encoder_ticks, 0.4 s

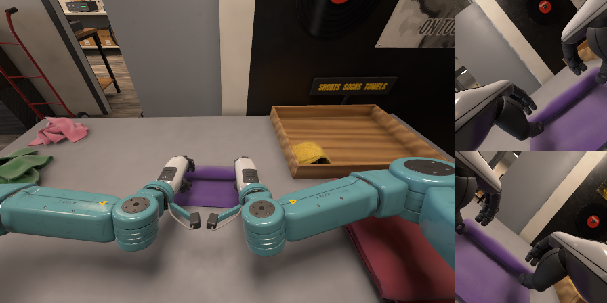R joints 84 23 -100 126 0 -100 103, 506 -32 883, 51 7 -86, 86 -3 51, 27, tips 15 26 125, 21 68 126, 4 68 126. L joints 83 43 -100 135 -4 -85 100, 510 109 883, 50 -12 -86, -86 2 -50, 27, tips 15 -26 124, 21 -68 126, 4 -68 126. Torso joints 223. Base. Head 0 43. Camera 187 0 1281, 73 0 -68, 0 -100 0
3003,2311,905,3484,2050,906,3225,27,15,26,125,21,68,126,4,68,126,2991,2539,913,3579,2006,1078,3186,27,15,-26,124,21,-68,126,4,-68,126,223,0,0,2048,2048,2536

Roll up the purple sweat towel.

3041,2331,1035,3418,2320,993,3140,27,15,26,125,21,68,126,4,69,125,3079,2531,996,3504,2336,1146,3098,27,15,-25,124,21,-68,126,4,-68,126,223,0,0,2048,2048,2536
